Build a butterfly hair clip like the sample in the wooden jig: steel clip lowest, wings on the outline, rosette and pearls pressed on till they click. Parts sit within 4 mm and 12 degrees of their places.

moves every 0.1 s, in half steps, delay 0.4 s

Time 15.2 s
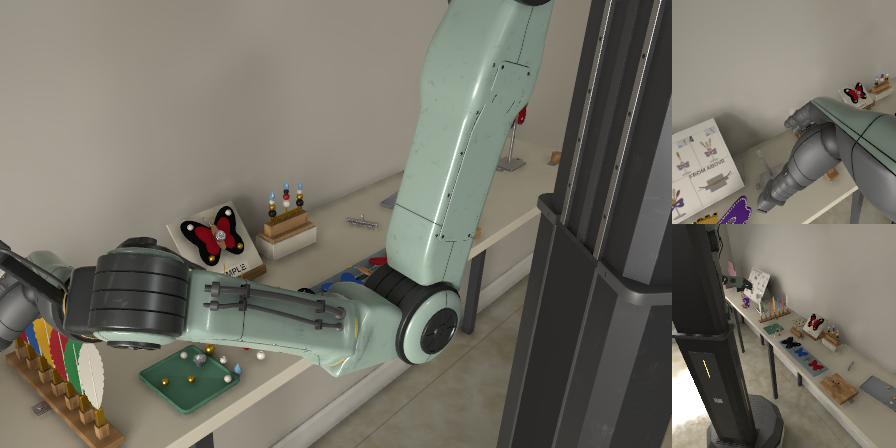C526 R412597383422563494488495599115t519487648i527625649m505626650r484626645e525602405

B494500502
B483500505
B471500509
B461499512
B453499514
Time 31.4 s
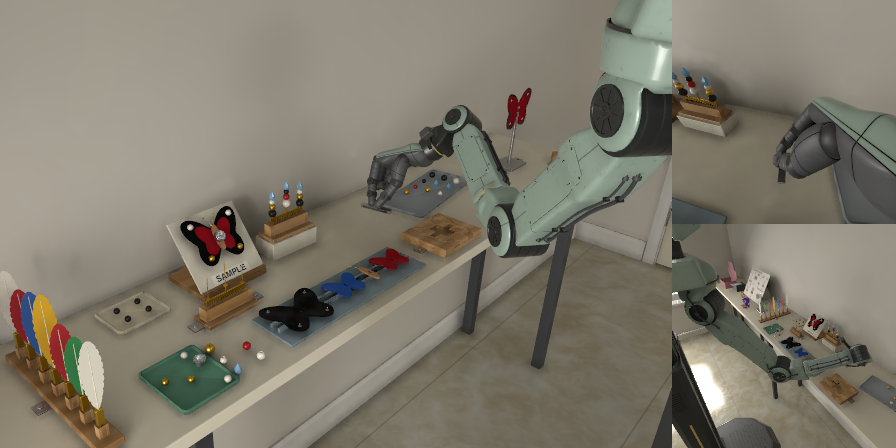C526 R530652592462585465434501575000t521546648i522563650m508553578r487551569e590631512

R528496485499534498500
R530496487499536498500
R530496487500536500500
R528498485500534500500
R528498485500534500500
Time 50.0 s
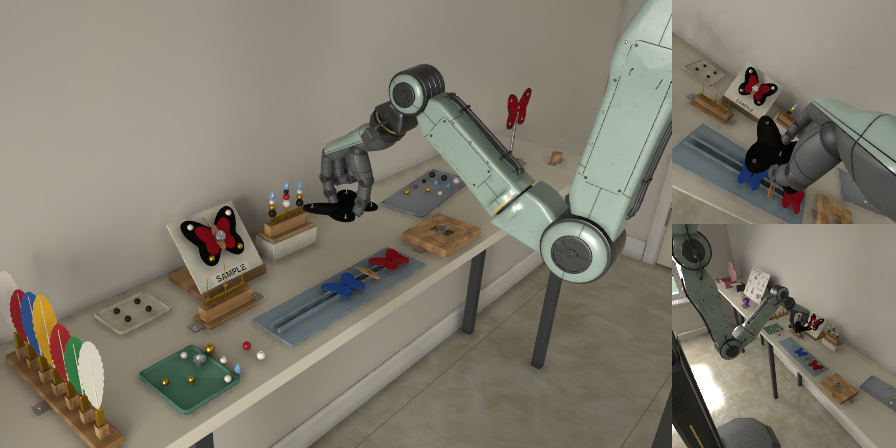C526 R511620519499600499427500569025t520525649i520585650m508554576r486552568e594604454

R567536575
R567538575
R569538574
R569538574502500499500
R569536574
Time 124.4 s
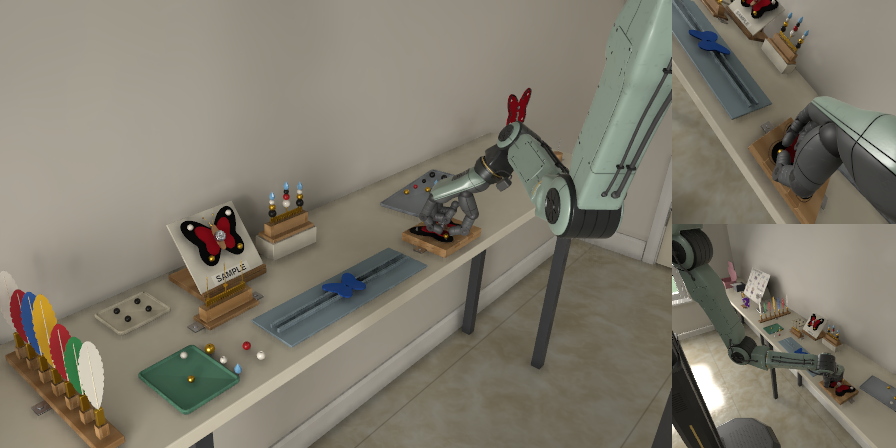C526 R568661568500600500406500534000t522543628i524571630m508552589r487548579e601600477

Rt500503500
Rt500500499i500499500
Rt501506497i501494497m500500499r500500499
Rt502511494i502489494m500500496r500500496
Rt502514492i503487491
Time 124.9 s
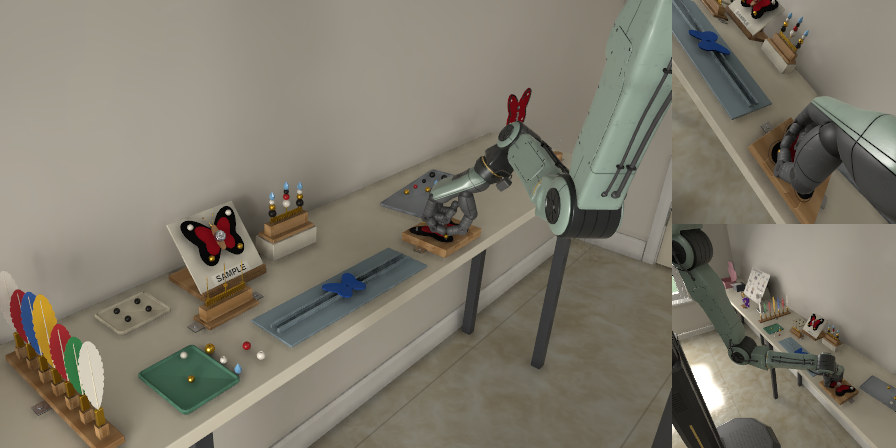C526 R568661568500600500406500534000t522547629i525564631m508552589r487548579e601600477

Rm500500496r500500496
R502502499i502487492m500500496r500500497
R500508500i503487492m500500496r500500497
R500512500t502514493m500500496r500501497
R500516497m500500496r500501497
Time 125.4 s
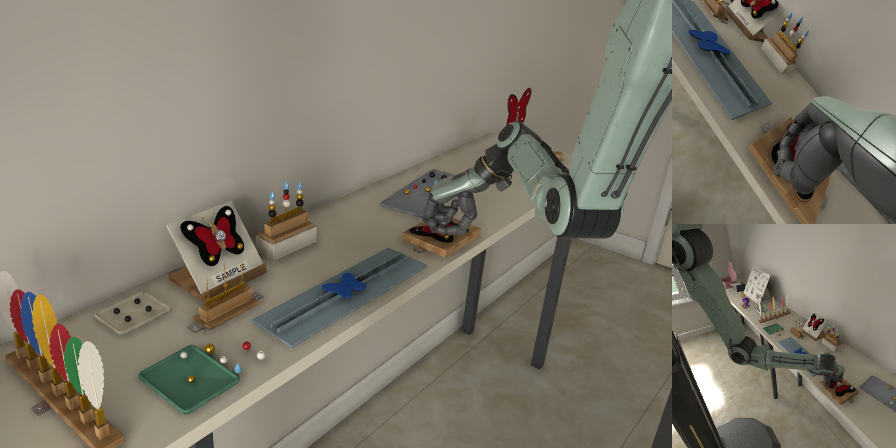C526 R568661568500600500406500534000t522548628i525562630m508552585r487548576e601600477

R502520499m500500496r500501497
R502522499m500501497r500501497
R502526499m500501498
R502530496m500502498r500502498
R502534496m500501499
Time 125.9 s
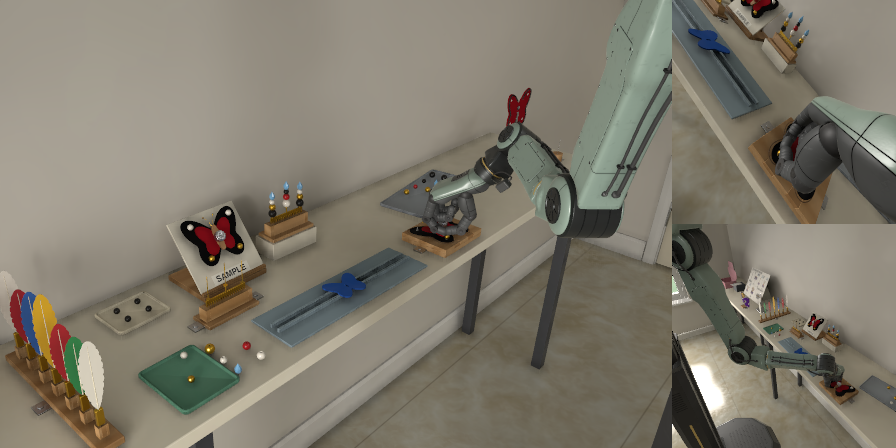C526 R568662569499600500406499534000t522549627i525562629m508552580r487549571e601600477

R500538497
R502540496
hold
hold
R499500496t502510497i502490496m500500501r500499501
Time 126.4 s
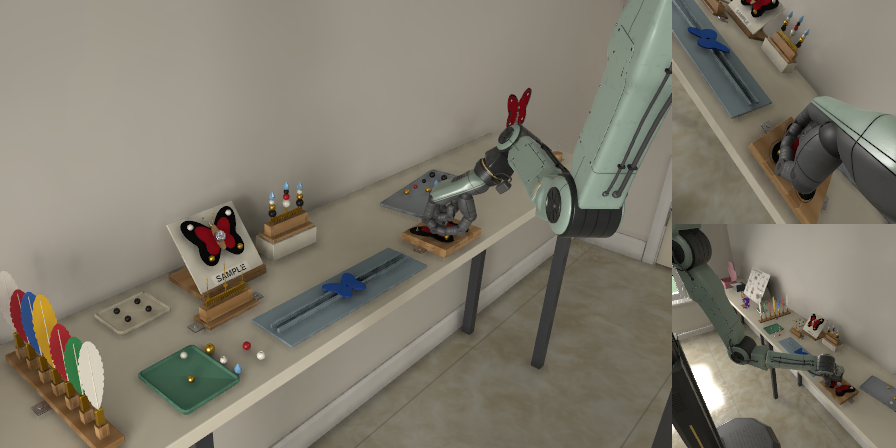C526 R568663569499600501406499534000t522549626i526562628m508554576r487552567e601600478

R495464489t501502500i500498499m500500502r500498505
R477446477t501493502i499508501m500500507r500498506
R456448455t501490502i499511501m500499508r500497509
R440468435r500498508
R428486426i499505501
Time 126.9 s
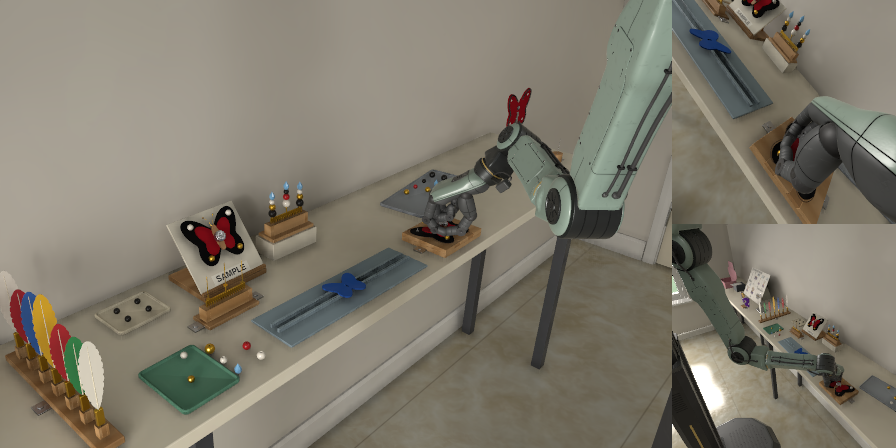C526 R568661568500600500406500534000t521549627i525562629m508554576r487551568e601600477

R423496425m499499506
R422500423498502501500r500501501
R423500422m500500503
R423500422m500501501
R423500422
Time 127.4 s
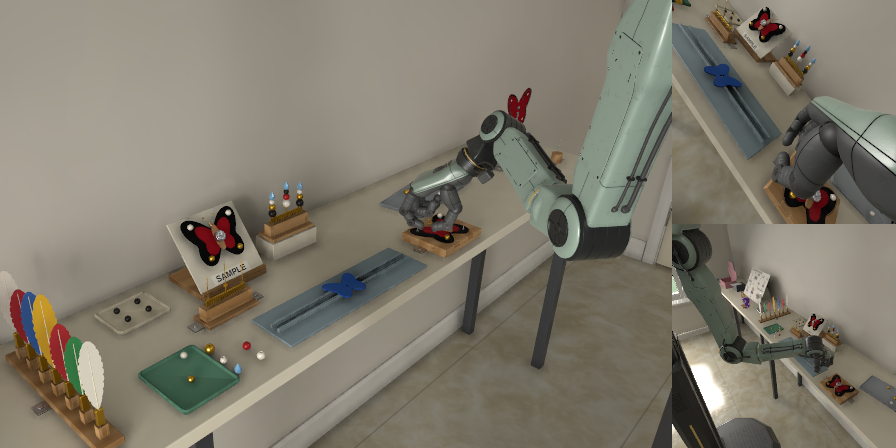C526 R553652553500600500406500534004t522540629i524573631m508553585r487548579e599603465

R424500424
R424500424
R424500424
R422500423
R423500422
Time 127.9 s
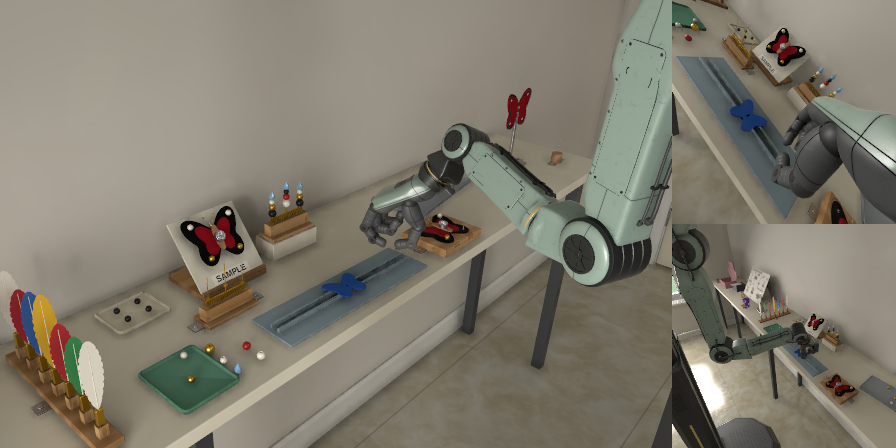C526 R533652534500600500406500535005t522539629i524574631m508553589r487549580e600604451

R423500422
R423500425
R423502425
R423502422498502501500
R422500423
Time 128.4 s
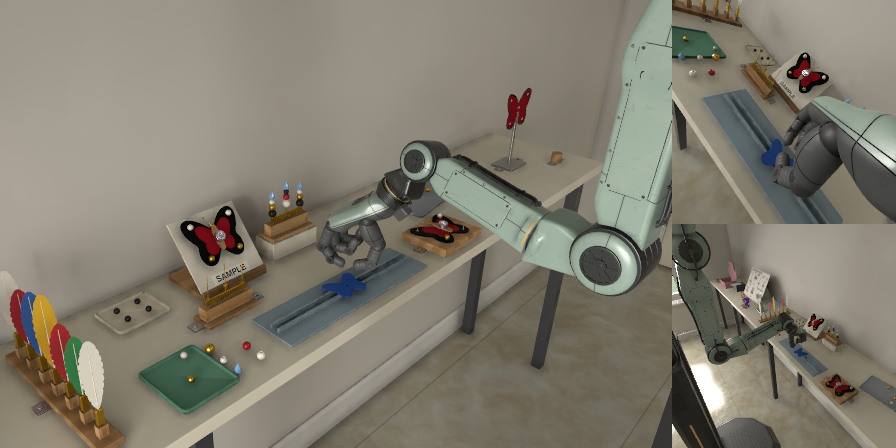C526 R512652513500600500406500535005t522539629i524574631m508553590r487549580e603605447

R423498425
R424498424
R424500424
R423500425
R423500425
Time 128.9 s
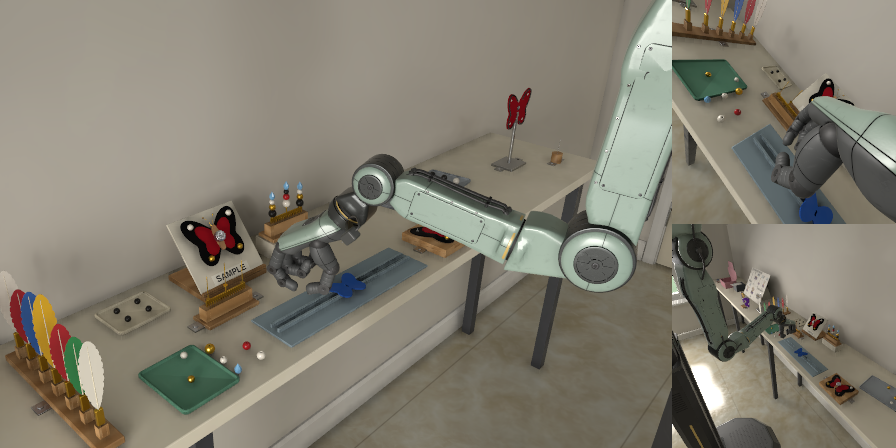C526 R488652490501600500407500536005t522539629i524574631m508553590r487549580e598604450

R424500424
R424502424
R432508431
R440516439
R456526455
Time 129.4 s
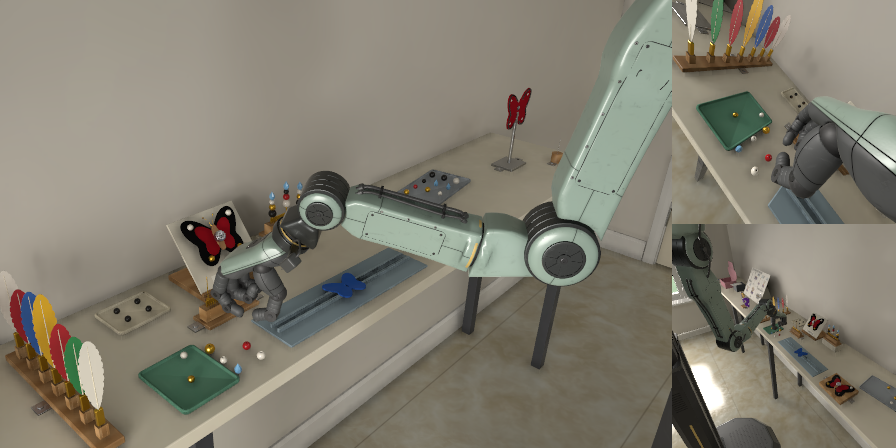C526 R467652469500600500407500536005t522539629i524574631m508553590r487549580e583603451

R470532472
R486530488
R496524498
R501514502
R501504502501502502500
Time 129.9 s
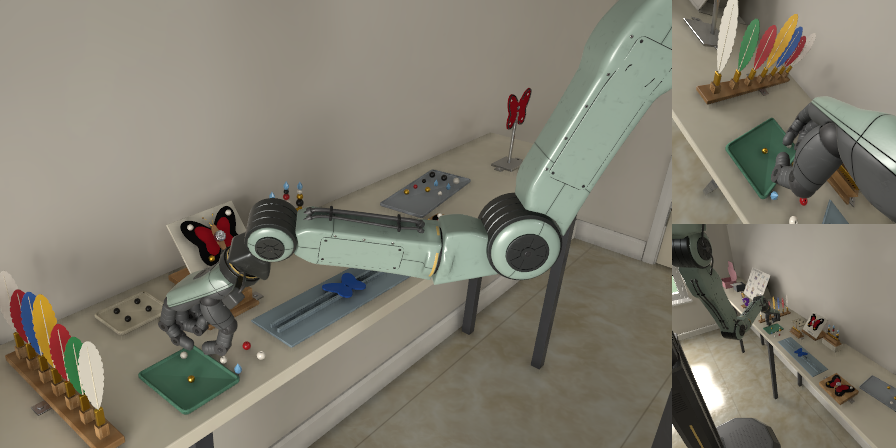C526 R450656452500600500407500536005t522539629i524574631m508553590r487549580e567598447

hold
R502500499500500500500
R500502500
R496512498
R492522496
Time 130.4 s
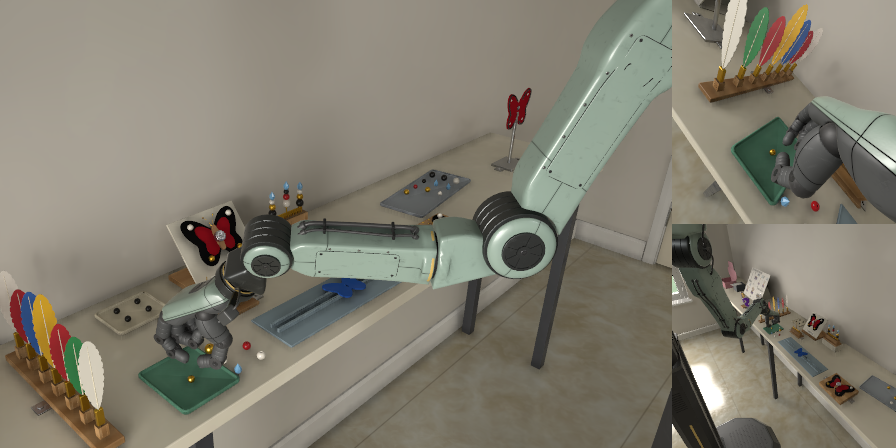C526 R449661452500600500407500537005t522539629i524574631m508553590r487549580e565598447

R492528496
R495528496
R496522498
R499516498
R500508500
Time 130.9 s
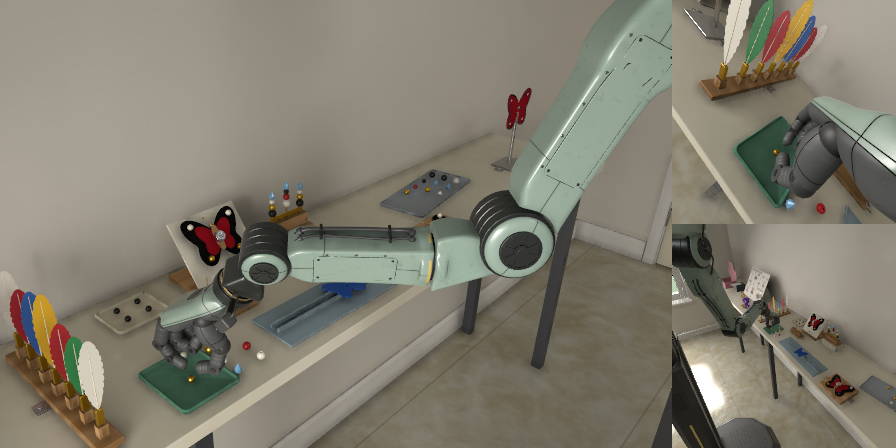C526 R448664451500600500407500536005t522539629i524574631m508553590r487549580e564597447

hold
hold
Rt500501500i500498500
Rt500505500i501495500
Ri501495500
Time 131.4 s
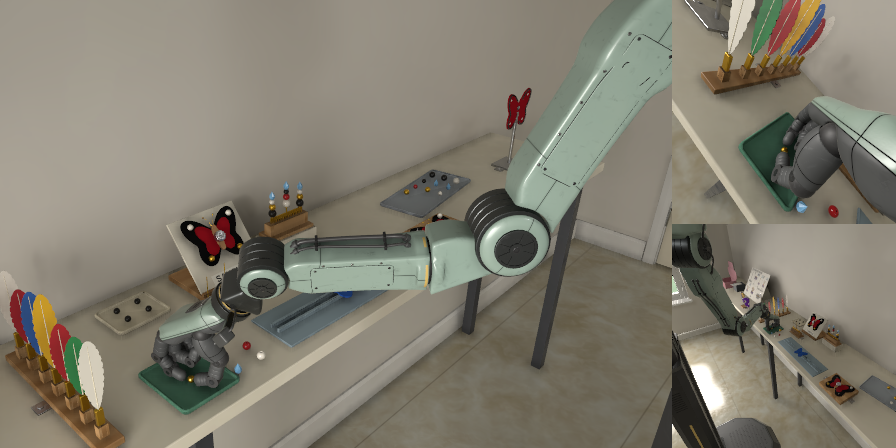C526 R448669451500600500407500536005t522539629i524574631m508553590r487549580e562597446

Ri501495500
Rt500498500i500499500
Rt500500498i500498498m500500498r500500498
Rt500501498m500499496r500500496
Rt500503499i500498499
Rm500500496r500500496
Rm500500496r500500497
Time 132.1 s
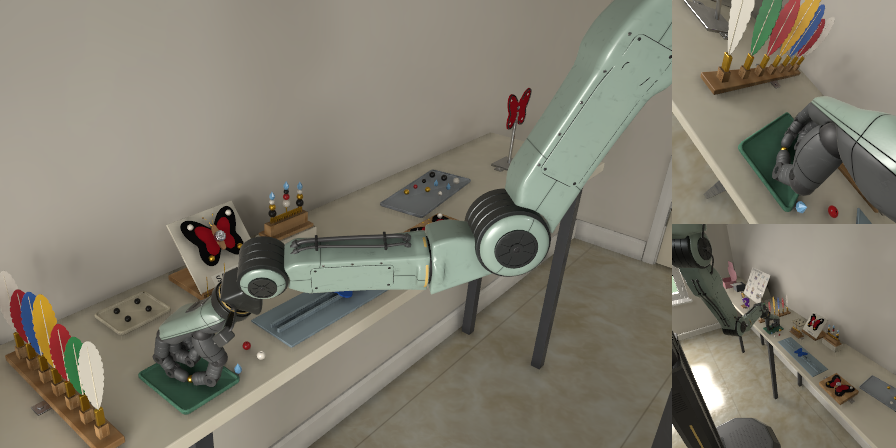C526 R448669451500600500407500536000t522543629i525569631m508553590r487549580e563597446

Rr500501497
R500498500i500498499m500500498
R500490500
R501478502
R506458505m500500499
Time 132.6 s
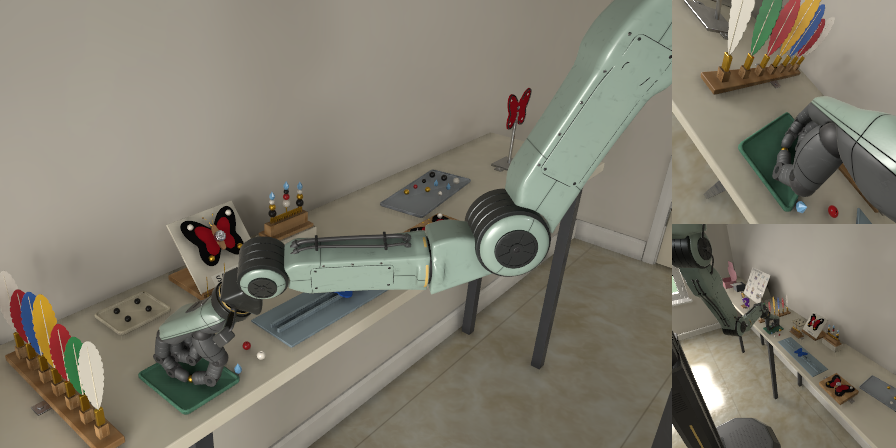C526 R448669451500600500407500536000t522543628i524568630m508552584r487549574e563597446

R511440512
R526440526499502498500
R541448542499506498500
R557466557500510500500
R569484571500514500500
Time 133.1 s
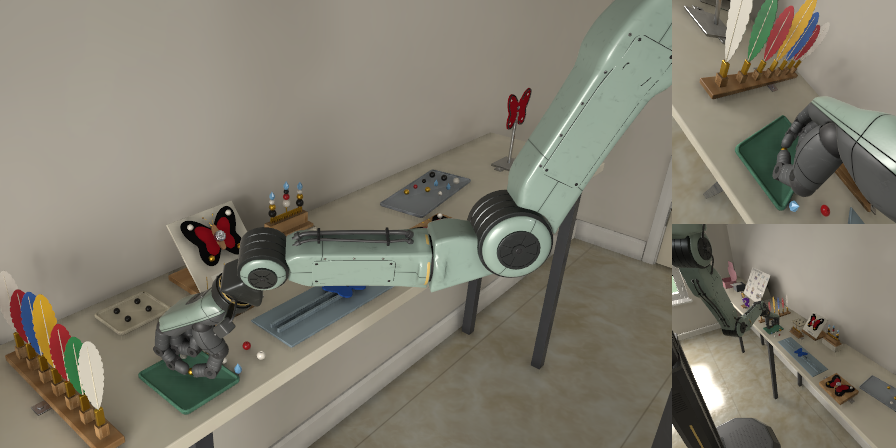C526 R448663451500600500407500536000t522543628i524568630m508552582r487550573e564597447

R576494576500514497500
R576500576500514497500
R576502576502514499500
R576502576502512499500
R576502576500512500500
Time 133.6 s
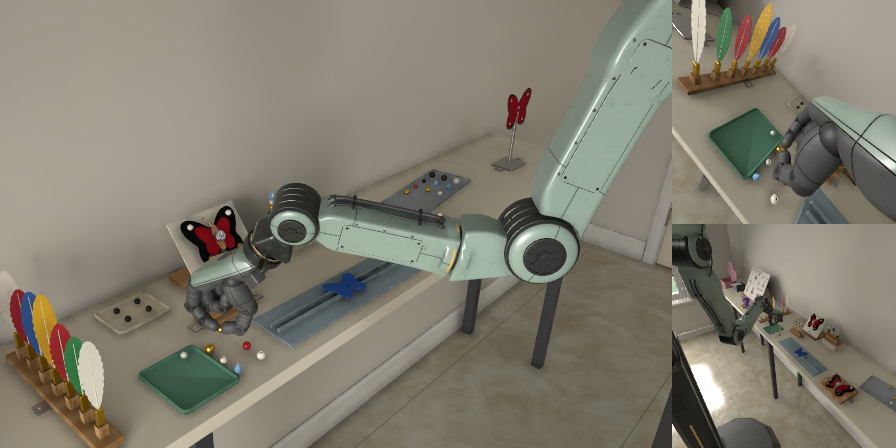C526 R461652464499600499410499543000t522543628i524568630m508552581r487550573e576601449

R576502576502514499500
R576502576502514499500
R576500576502514499500
R574502575500514497500
R574502575500512497500
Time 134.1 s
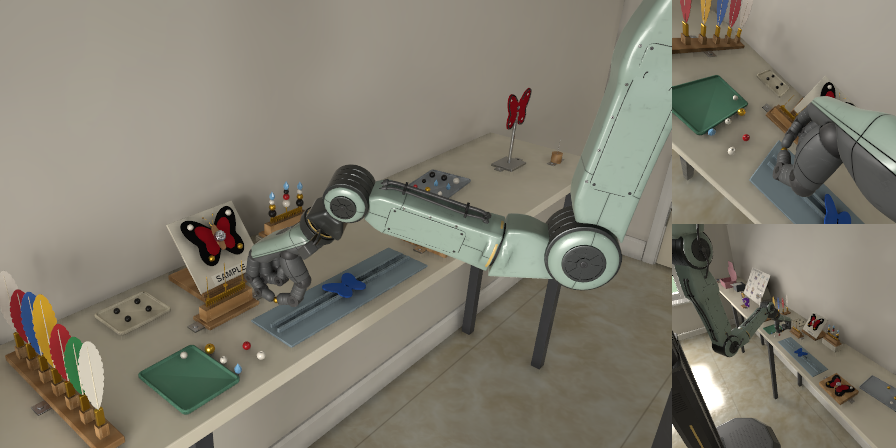C526 R482651484499600499415500553000t522543628i524568630m508552581r487550573e593604450

R574500578502512499500
R576500576502514499500
R574500575502514499500
R574502575502512499500
R573500576502512499500
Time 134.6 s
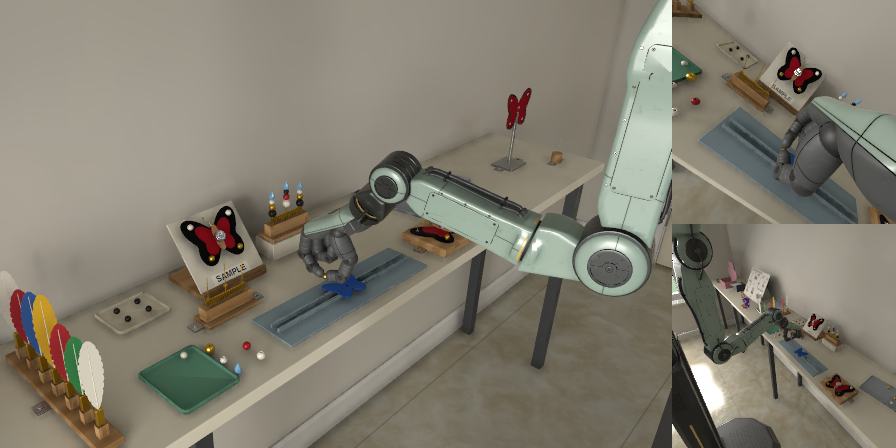C526 R503652505500600499423500563000t522543628i524568630m508552581r487550573e603605447

R573500576502514499500
R573500576502514499500
R576500576502514499500
R576500576502514499500
R574502575500512497500
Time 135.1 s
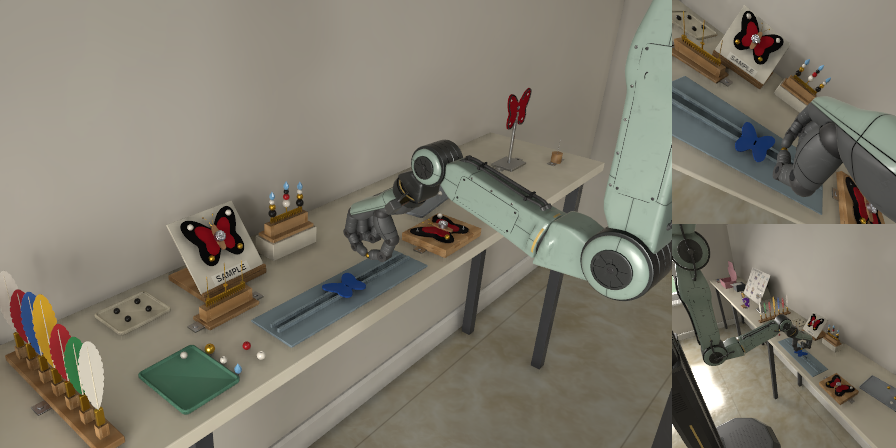C526 R524652525499600499431500572000t522543628i524568630m508552581r487550573e605604444

R573500576500512497500
R574500578502514499500
R573500576502514499500
R574500575500512497500
R574500575500512497500
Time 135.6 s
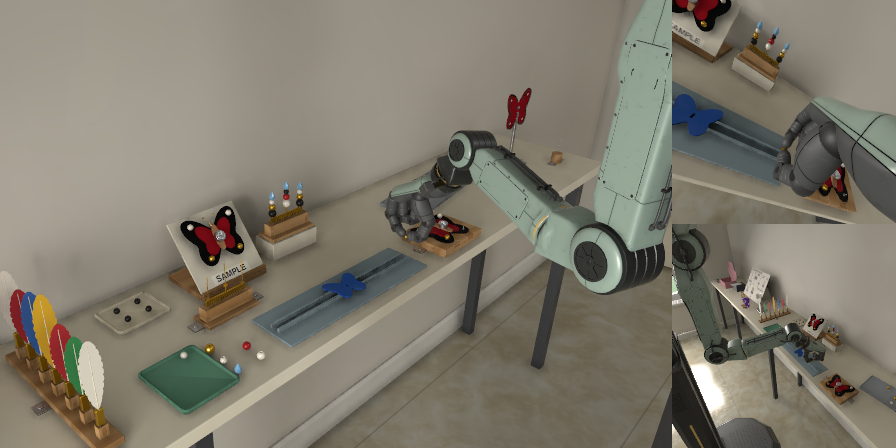C526 R545652546499600499440500580000t522543628i524568630m508552581r487550573e602605447

R572502574502514499500
R565508569502514499500
R559514559502514499500
R544524542
R528530529
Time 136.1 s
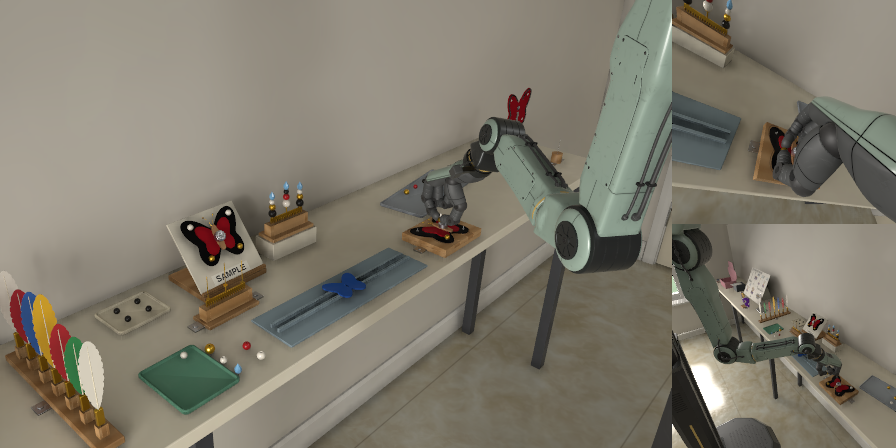C526 R566652567500600499450501587000t522543628i524568630m508552581r487550573e600604459

R513528515
R505522504
R499512498
hold
hold
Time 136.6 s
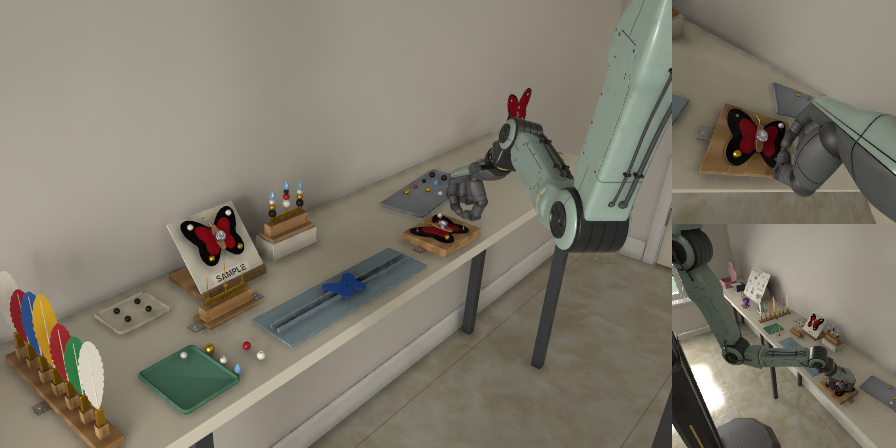C526 R579656580499600499458500591000t522543628i524568630m508552581r487550573e601602470

R500500500
hold
R502504499499502498500
R502508496
R502510496
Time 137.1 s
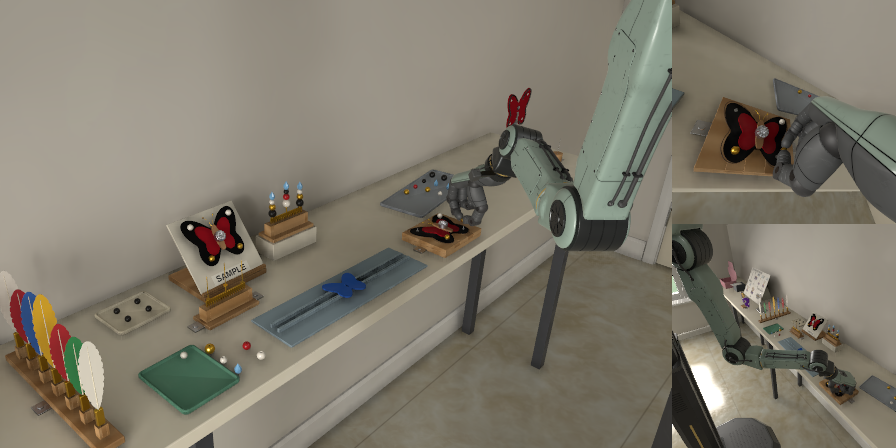C526 R580660582500600500458500591000t522543628i524568630m508552581r487550573e601602470

R502506496
R502504499
R500506500
R500510500
R500510500t501502499i500498500
R500510500
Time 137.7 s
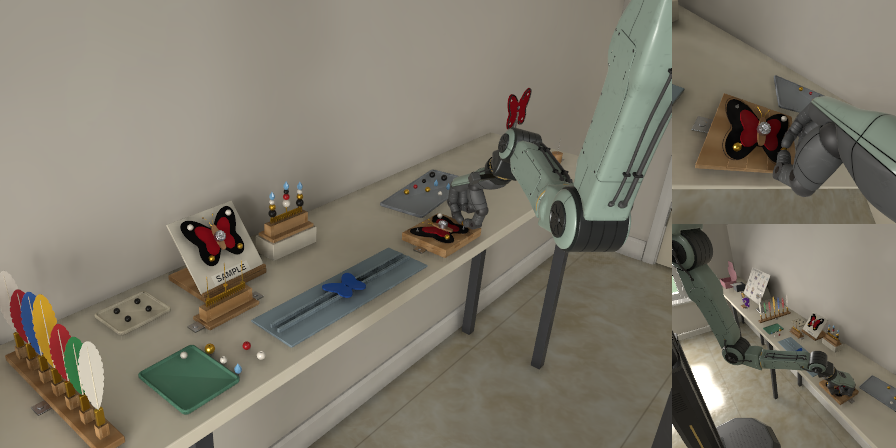C526 R581662581500600500459501591000t522543628i524568630m508552581r487550573e601602469

hold
hold
hold
Ri500499499
Rt500501500i500499500
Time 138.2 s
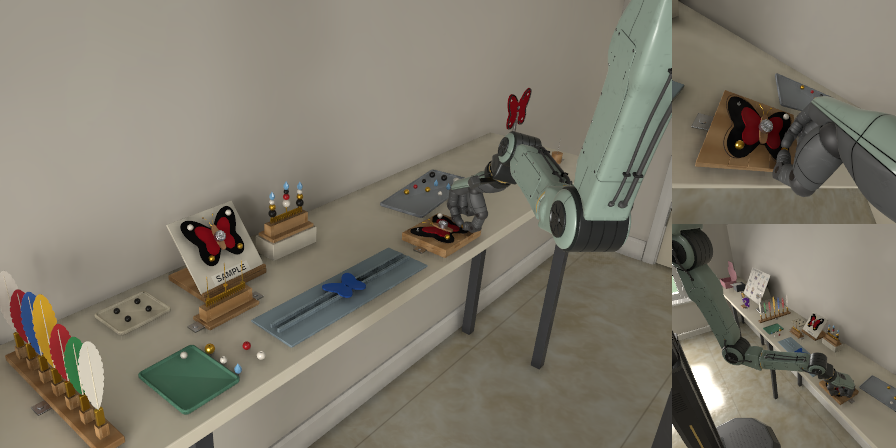C526 R581664581500600500459501591000t523543628i524568631m508552581r487550573e601602470

Rt500499500i500501500
hold
Rt500499500i500501500
Rt500498500i500502500
Rt500498500
Rt500498500i499502500
R500496500t500499500
R500488500t500501500
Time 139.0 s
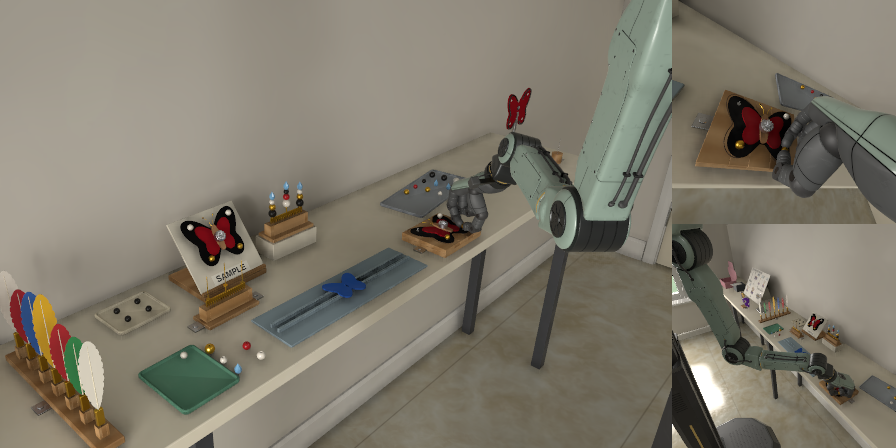C526 R581664581500600500459501591000t522542628i524569631m508552581r487550573e601602470

R500482500i500501500m500500503r500499502
R500488500t500501501m500499504r500499505
R500496500t500500501m500499504r500499505
Rm500499504r500500504
R500498500501500502500m500500503
R500500500
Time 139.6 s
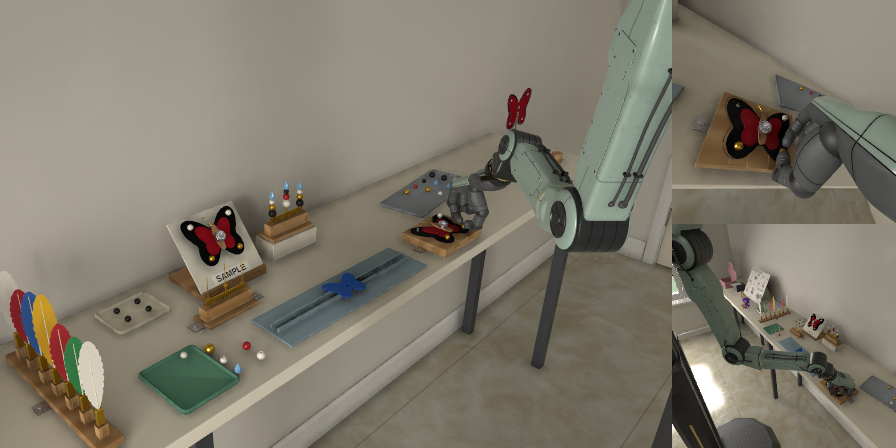C526 R581662581500600500459500591002t522541628i524572631m508552582r487549573e601602469

Rm500501502r500500501
Rt500502500i500497500m500501502
Rt500505500i501495500
Ri501495500
Rt500504500i501495500
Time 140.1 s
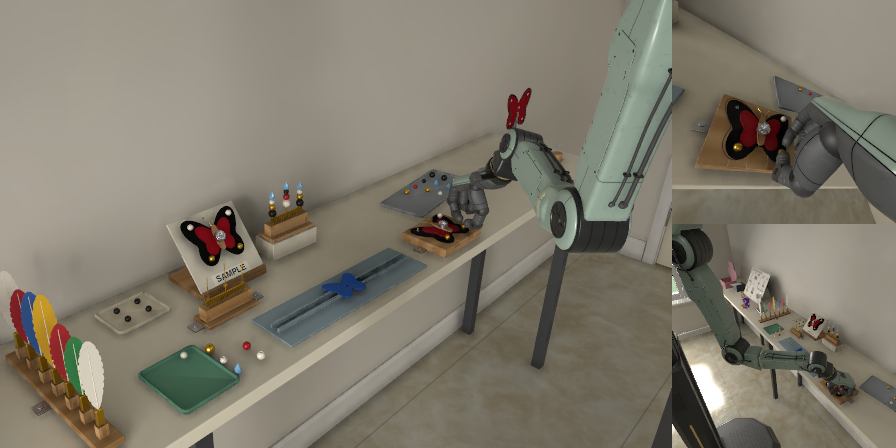C526 R581661581500600500459500591002t522541629i524572631m508551587r487549579e601602469

Rt499503500i500495500
Rt500503500i500496500
Rt500504500i500497500
R500506500t501502498i501496498
R500512500t501508496i502491495m500500497r500500497
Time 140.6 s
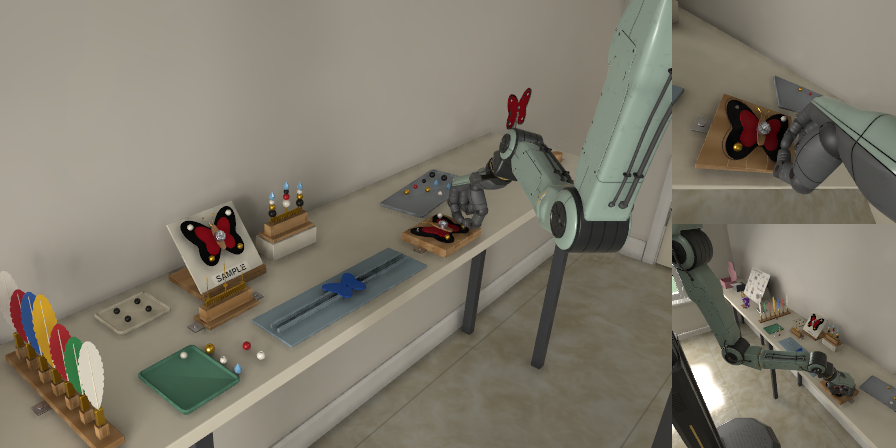C526 R581662581500600500459500591000t522546629i525566631m508552589r487549580e601602469

R500516500t502513493i503486492m500500496r500500496
R500520497t502513493i502486492m500500496
R501524494m500500496r500500497
R501528494m500500496r500500497
R499532496m500500496r500500497
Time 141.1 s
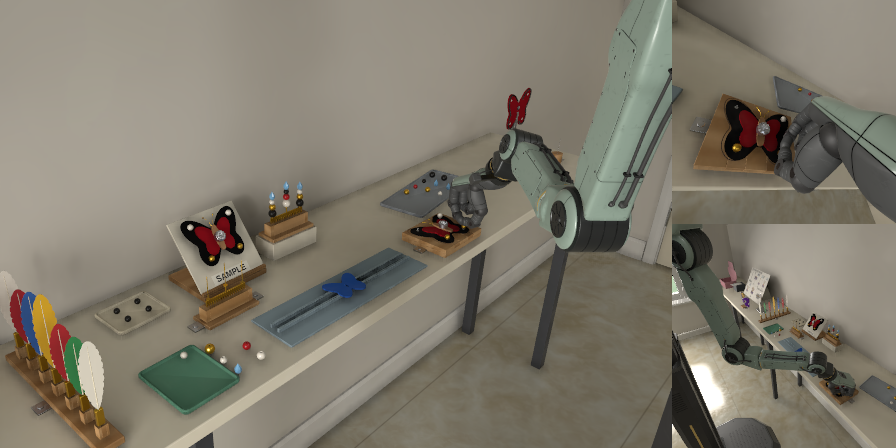C526 R581662581500600501459499591000t522549627i526563630m508552588r487549578e601602469

R499536496m500500496r500501497
R500540493m500500496r500501497
R500542493i501488494m500500497r500501497
R500542493m500501497r500501497
R500542493t502513496
